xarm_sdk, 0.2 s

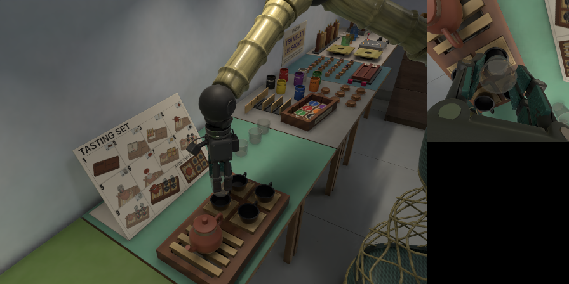R 778 154 895, 0 -1 -100, 31 -95 1, 52. Camera 679 811 1460, 14 -82 -56, -99 -14 -4
arm.set_servo_cartesian([778.1, 153.6, 894.7, 179.5, 0.2, 18.1])
arm.set_gripper_position(393)

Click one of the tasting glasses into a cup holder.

arm.set_servo_cartesian([777.9, 157.4, 886.9, 179.7, -0.1, 18.0])
arm.set_gripper_position(326)
